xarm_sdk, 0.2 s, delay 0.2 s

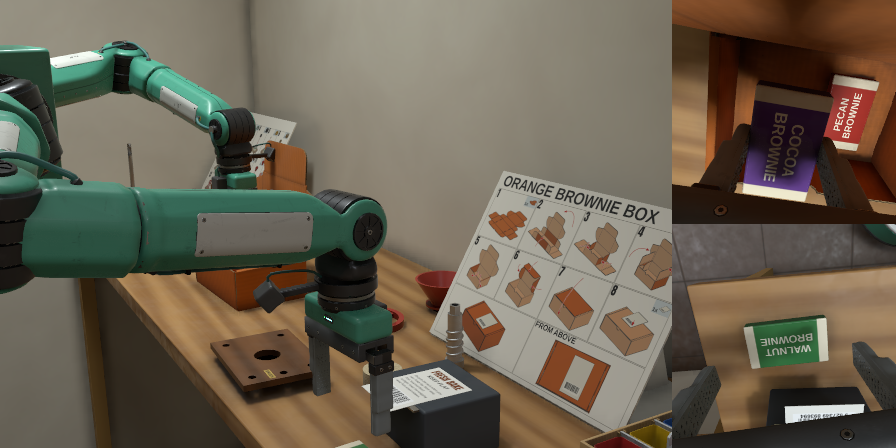R 365 -601 98, 0 -1 -100, -9 100 -1, 110. L 520 147 115, 1 0 -100, 2 -100 0, 54. Base. Camera -32 -1345 521, 45 86 -24, 88 -47 -3
right.set_servo_cartesian([364.7, -601.0, 97.8, -179.6, 0.1, -174.9])
right.set_gripper_position(850)
left.set_servo_cartesian([519.9, 147.4, 114.9, 179.8, -0.4, 1.3])
left.set_gripper_position(418)
base.move(0.0, 0.0, 0.0)

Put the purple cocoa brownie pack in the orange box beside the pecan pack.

right.set_servo_cartesian([361.7, -615.0, 67.8, -179.2, 0.1, -178.4])
left.set_servo_cartesian([521.0, 146.5, 114.6, 179.9, -0.4, 1.3])
left.set_gripper_position(403)
base.move(0.1, -0.1, 0.0)
